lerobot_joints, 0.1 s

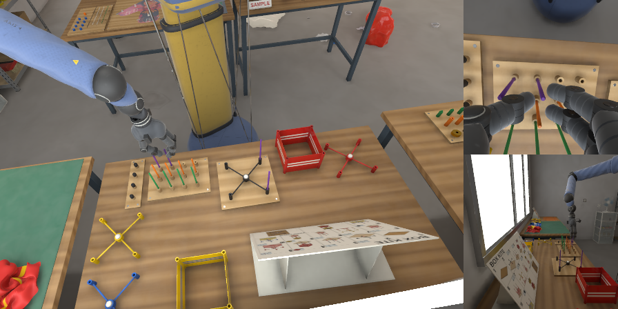R joints 83 75 -123 120 -53 -15 64, 464 -458 140, -2 10 -99, 42 90 8, 14, tips 0 -19 177, 15 17 178, -15 17 178. Torso joints 888. Base. Camera 1110 -499 869, -53 27 -80, 53 85 -7
{"j1.pos": 83.4, "j2.pos": 74.9, "j3.pos": -122.8, "j4.pos": 120.4, "j5.pos": -52.7, "j6.pos": -15.4, "j7.pos": 63.6, "grip.pos": 9, "thumb_x.pos": 0.0, "thumb_y.pos": -18.9, "thumb_z.pos": 176.8, "index_x.pos": 15.2, "index_y.pos": 16.9, "index_z.pos": 177.7, "middle_x.pos": -15.2, "middle_y.pos": 17.2, "middle_z.pos": 177.9, "t1.pos": 887.7, "forward.pos": 0.0, "left.pos": 0.0, "turn_left.pos": 0.0}

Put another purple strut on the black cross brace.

{"j1.pos": 83.4, "j2.pos": 74.9, "j3.pos": -122.7, "j4.pos": 120.5, "j5.pos": -52.7, "j6.pos": -15.4, "j7.pos": 63.7, "grip.pos": 8, "thumb_x.pos": 0.0, "thumb_y.pos": -16.4, "thumb_z.pos": 176.4, "index_x.pos": 15.2, "index_y.pos": 15.5, "index_z.pos": 177.7, "middle_x.pos": -15.2, "middle_y.pos": 15.2, "middle_z.pos": 177.8, "t1.pos": 887.7, "forward.pos": 0.0, "left.pos": 0.0, "turn_left.pos": 0.0}
